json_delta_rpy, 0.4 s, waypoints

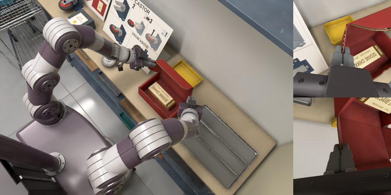R 542 -203 188, 71 38 -59, -53 84 -9, 6. L 555 54 186, 66 -48 -58, -63 -77 -7, 6. Base. Camera 104 -296 1073, 31 25 -92, 71 -71 5

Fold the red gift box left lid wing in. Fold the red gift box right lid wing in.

{"right": {"position": {"x": -7.1, "y": 18.4, "z": 0.0}, "rotation": {"roll": 3.0, "pitch": 0.2, "yaw": -20.7}, "grip": 0.04}, "left": {"position": {"x": -9.9, "y": -15.6, "z": -2.0}, "rotation": {"roll": -2.8, "pitch": 0.8, "yaw": 20.6}, "grip": 0.04}, "base": {"forward": 0.1, "left": -0.4, "turn_left": 0.0}}
